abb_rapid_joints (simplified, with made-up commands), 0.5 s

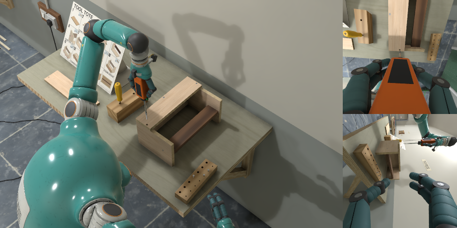R joints 84 88 -90 98 18 68 53, 449 -195 156, -3 100 2, -1 -2 100, 41, tips 0 -30 145, 12 28 147, -12 28 147. L joints 154 88 -83 118 -44 107 11, 315 222 363, 0 -1 -100, 52 -85 1, 35, tips 0 26 145, 12 -26 146, -12 -26 146. Torso joints 416. Base. Camera 105 -963 1605, 17 63 -76, 96 -29 -3
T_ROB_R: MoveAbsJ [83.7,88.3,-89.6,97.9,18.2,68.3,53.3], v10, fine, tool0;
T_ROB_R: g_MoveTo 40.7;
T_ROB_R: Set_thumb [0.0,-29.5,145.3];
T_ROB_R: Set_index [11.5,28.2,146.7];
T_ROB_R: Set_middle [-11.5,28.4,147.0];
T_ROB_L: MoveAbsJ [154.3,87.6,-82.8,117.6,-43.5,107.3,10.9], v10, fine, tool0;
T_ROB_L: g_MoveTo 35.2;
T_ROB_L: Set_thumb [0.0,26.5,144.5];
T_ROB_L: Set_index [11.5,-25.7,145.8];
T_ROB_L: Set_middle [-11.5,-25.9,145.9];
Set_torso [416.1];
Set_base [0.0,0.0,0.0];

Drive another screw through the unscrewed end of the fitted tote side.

T_ROB_R: g_MoveTo 40.8;
T_ROB_R: Set_thumb [0.0,-29.7,146.1];
T_ROB_R: Set_index [11.5,28.3,146.7];
T_ROB_R: Set_middle [-11.5,28.5,147.0];
T_ROB_L: MoveAbsJ [152.3,89.3,-82.7,121.4,-44.3,105.2,10.1], v50, fine, tool0;
T_ROB_L: g_MoveTo 19.9;
T_ROB_L: Set_thumb [0.0,-9.8,127.3];
T_ROB_L: Set_index [11.5,2.6,135.5];
T_ROB_L: Set_middle [-11.5,4.1,133.9];
Set_base [0.1,0.0,0.0];
